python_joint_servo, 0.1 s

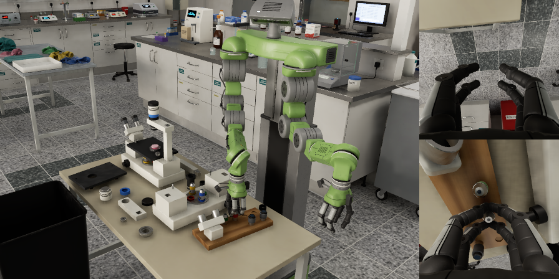R joints -51 16 55 19 144 110 -53, 409 214 57, 0 0 -100, -35 -93 0, 0, tips 19 -4 146, 18 5 146, -18 4 146, -18 -5 146. L joints 60 -2 83 29 126 140 60, 313 605 177, 0 0 -100, -99 10 0, 35, tips 18 25 147, 18 -25 147, -18 -25 147, -18 25 147. Torso joints 658. Base. Camera 1370 1241 976, -57 -72 -39, -79 62 2
right.servo_j([-0.897, 0.283, 0.959, 0.340, 2.519, 1.918, -0.930])
right.gripper.move(0.000)
right.move_thumb(0.019, -0.004, 0.146)
right.move_index(0.018, 0.005, 0.146)
right.move_middle(-0.018, 0.004, 0.146)
right.move_ring(-0.018, -0.005, 0.146)
left.servo_j([1.055, -0.035, 1.440, 0.501, 2.202, 2.446, 1.042])
left.gripper.move(0.035)
left.move_thumb(0.018, 0.025, 0.147)
left.move_index(0.018, -0.025, 0.147)
left.move_middle(-0.018, -0.025, 0.147)
left.move_ring(-0.018, 0.025, 0.147)
torso.move(0.658)
base.move(0.000, 0.000, 0.000)

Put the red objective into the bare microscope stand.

right.servo_j([-0.899, 0.276, 0.974, 0.340, 2.512, 1.932, -0.935])
right.move_thumb(0.019, 0.027, 0.123)
right.move_index(0.018, -0.039, 0.109)
right.move_middle(-0.018, -0.040, 0.109)
right.move_ring(-0.018, 0.038, 0.110)
left.move_thumb(0.018, 0.025, 0.146)
left.move_index(0.018, -0.025, 0.146)
left.move_middle(-0.018, -0.025, 0.146)
left.move_ring(-0.018, 0.025, 0.146)
